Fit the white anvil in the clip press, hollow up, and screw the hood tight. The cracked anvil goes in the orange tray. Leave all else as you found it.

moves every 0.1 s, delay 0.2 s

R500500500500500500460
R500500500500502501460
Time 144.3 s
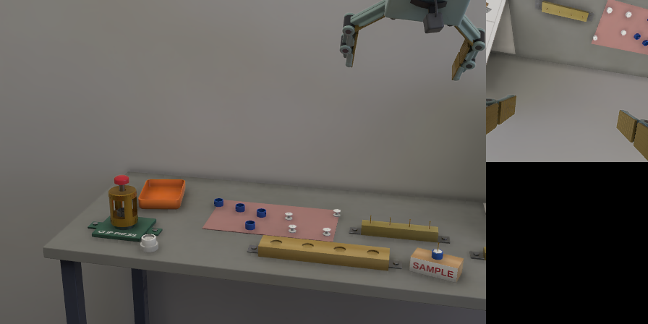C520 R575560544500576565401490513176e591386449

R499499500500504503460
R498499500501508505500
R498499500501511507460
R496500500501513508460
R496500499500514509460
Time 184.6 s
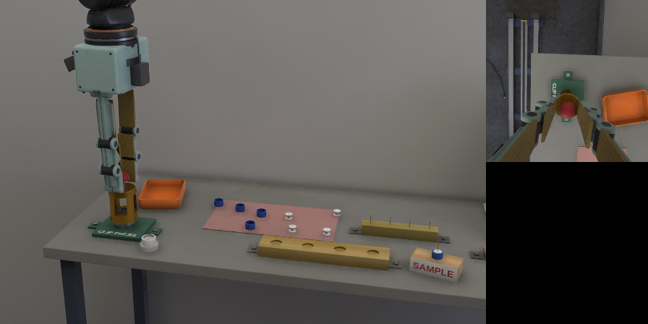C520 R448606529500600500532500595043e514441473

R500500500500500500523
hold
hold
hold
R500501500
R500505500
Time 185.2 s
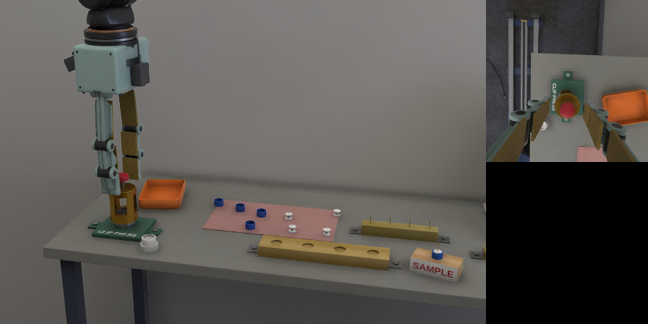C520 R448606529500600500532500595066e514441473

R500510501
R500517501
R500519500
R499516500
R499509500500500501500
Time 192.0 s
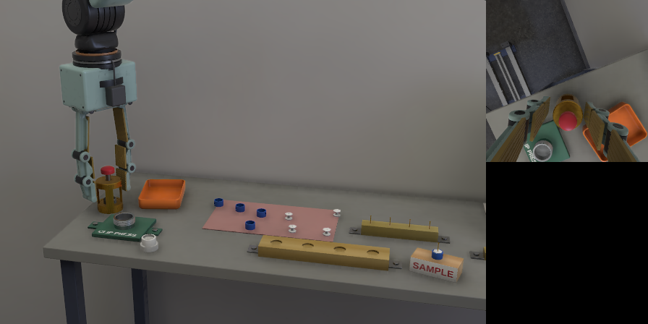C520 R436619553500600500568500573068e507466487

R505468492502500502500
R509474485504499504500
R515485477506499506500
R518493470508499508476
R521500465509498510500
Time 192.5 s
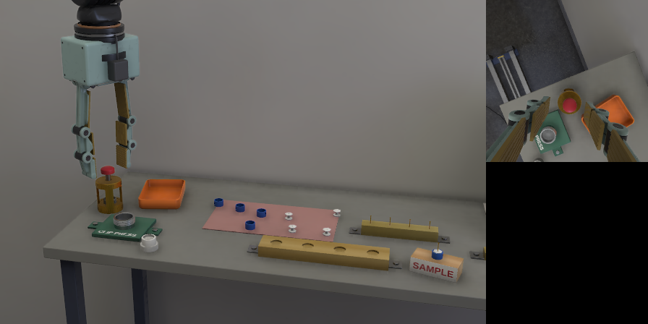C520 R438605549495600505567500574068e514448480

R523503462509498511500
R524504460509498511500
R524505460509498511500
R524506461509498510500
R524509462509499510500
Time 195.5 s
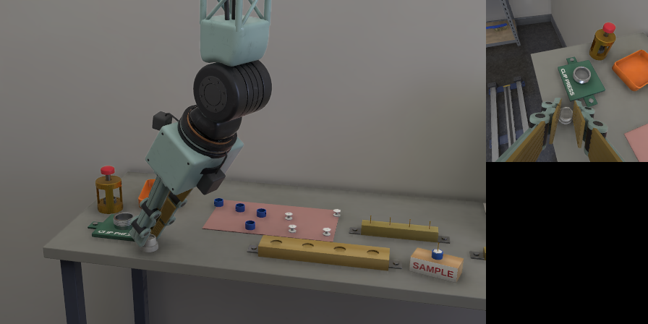C520 R463624510455582535563500578024e514437469

hold
R500493500
R500486501
R498477503
R494473508
R486478519500501499500
R477486531
R473498538500502500500
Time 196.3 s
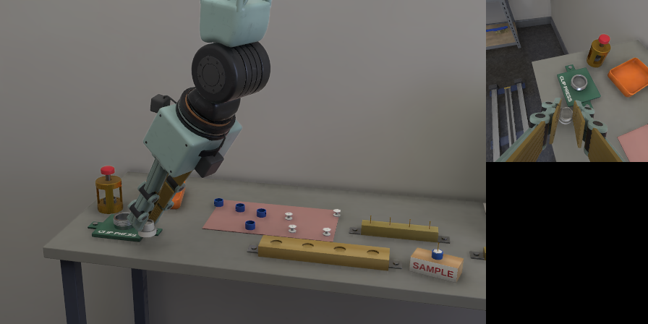C520 R461614512455582536563500578024e519429465

R475503537
R482508526
R490510513
R496506504
R499503501501501501500
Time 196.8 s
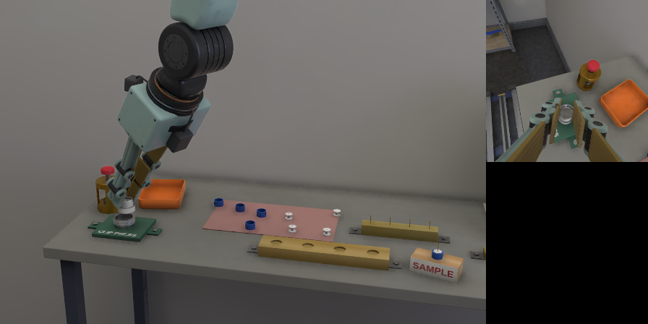C520 R449614528457583535564500577024e518435470

hold
hold
R500503500
R500505499
R500507500
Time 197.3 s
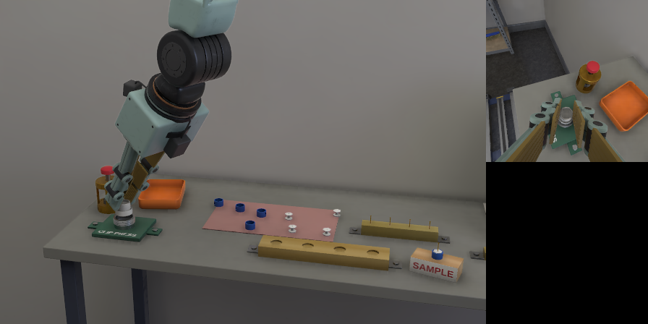C520 R449615529456582537565500576024e517436471

R500508500
R500508500
R501508499
hold
R500502499
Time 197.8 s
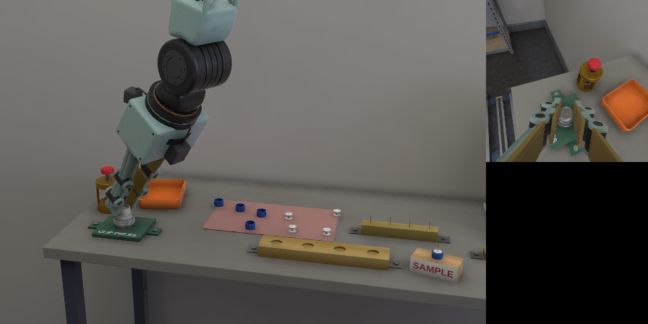C520 R449619529457582536565500576024e516438472

hold
hold
R500500500
R500500500501500500500
hold
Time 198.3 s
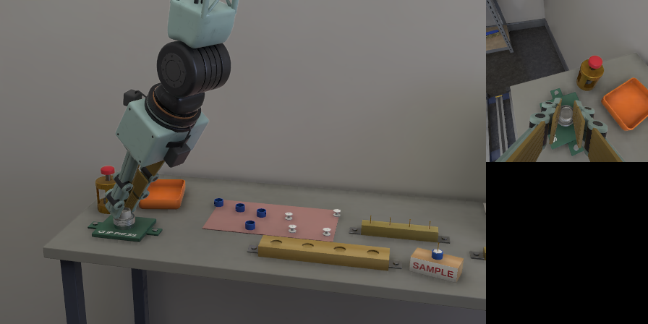C520 R449619529456582537565500576024e515439472

R500500500500500500500
R500500500499500500515
R500501500
hold
R500500500500500500500
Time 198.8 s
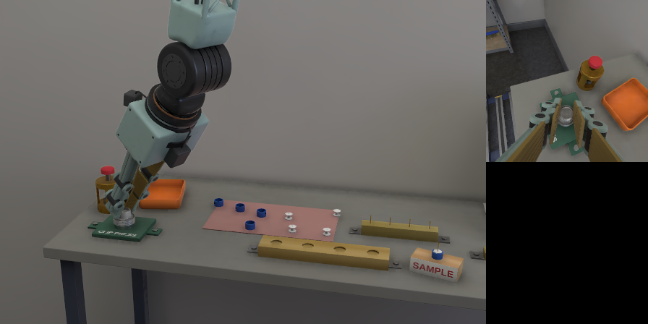C520 R449619529456582537565500576025e515439472

hold
hold
R500498500501498499533
R500493500503493497500
R500484500505489495500
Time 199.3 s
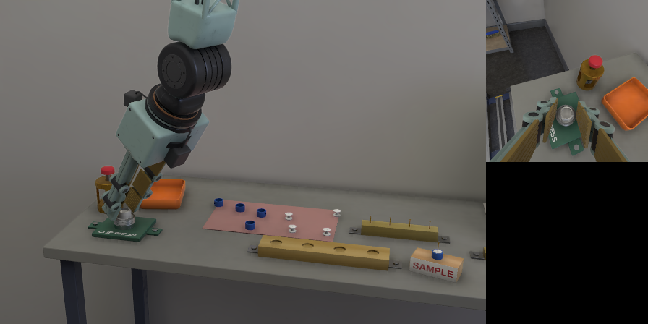C520 R449619529456582537565500576042e515439472

R499473502507486493500
R497467506505485490500
R493469514500487487500
R491477521495490484500
R489487525492492483500
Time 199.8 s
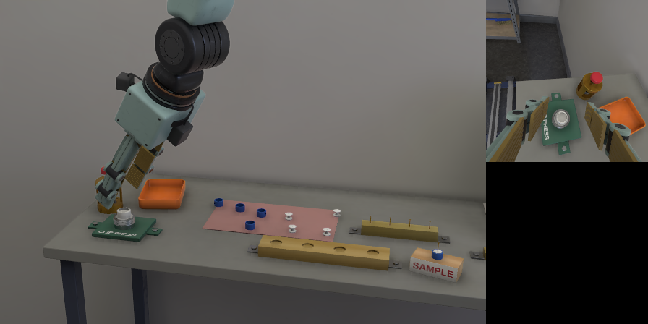C520 R448608530459584535545485588072e522429468

R488494526490493484500
R488499527489493484500
R488501526490493485500
R488503525490493486500
R490504522491492488500
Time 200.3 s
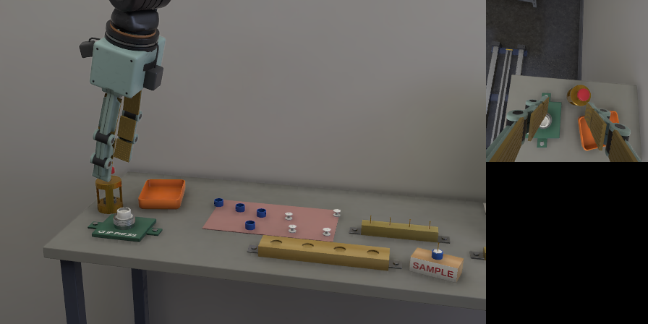C520 R441602544483597515527490596072e518439476

R492503517493490491500
R495502511496490494500
R498502506498494497500
R500502501500498500500
hold
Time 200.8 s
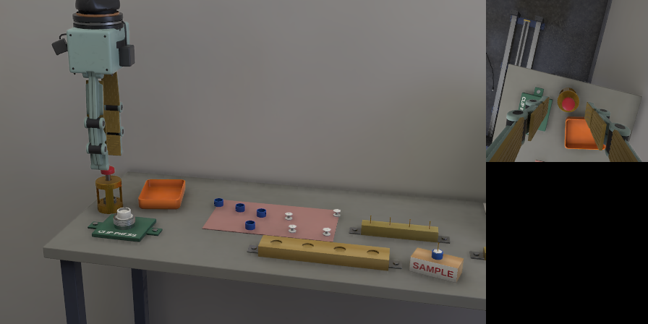C520 R437603553500600499510501600072e510458485

hold
R500506500501494500500
R499511500500487500500
R499519500500483500500
R500526500500481500490
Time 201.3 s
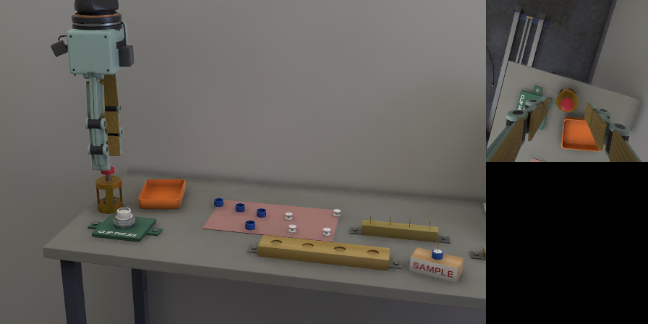C520 R437604553500600500503500600072e510458485

R500530499500480500500
R500529500500481500500
R500521500501483501500
R500514500501485501500
R500505500500491501500
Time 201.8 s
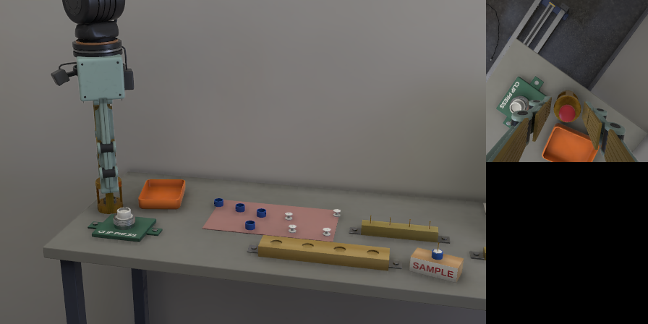C520 R437618553501600499468501595062e507466487

hold
hold
R500499500501500500482
R500500500
hold
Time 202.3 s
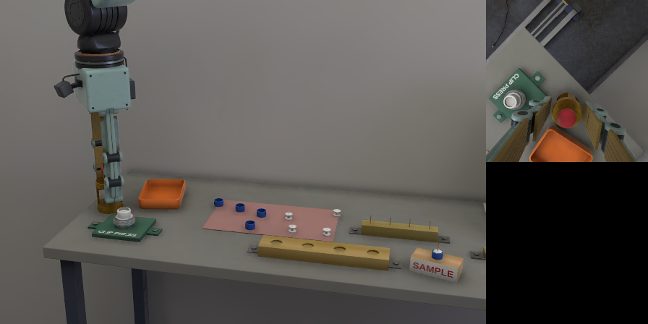C520 R437620553500600500458500591062e507467488

hold
hold
R500500500500501500493
R500500500499500500504
hold
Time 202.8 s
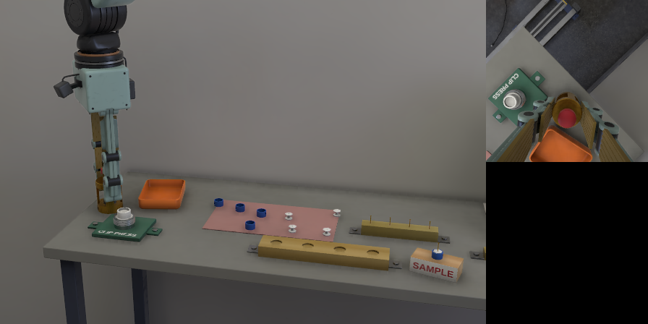C520 R437620553500600500458499591049e507466487

R500500500500500500500
hold
hold
hold
hold
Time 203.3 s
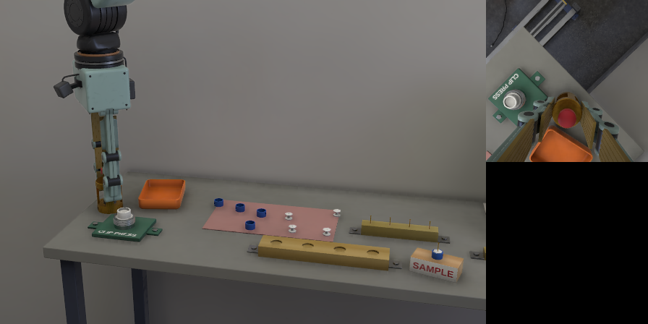C520 R437620553500600501458499591049e507466487

R500497500
R500494500
R500488500
R500484500500499500500
R500481500500494500500
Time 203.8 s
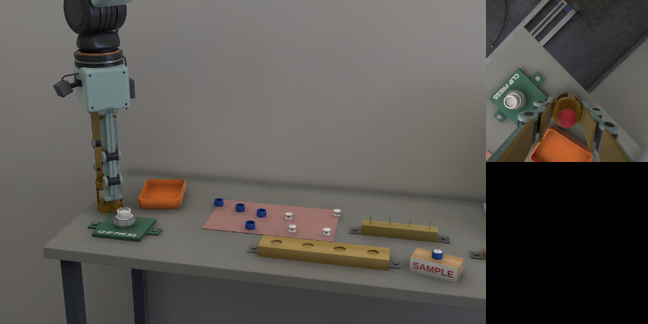C520 R437619553500600500458500591049e508465487

R500483500500490500500
R500490500499492499500
hold
hold
hold
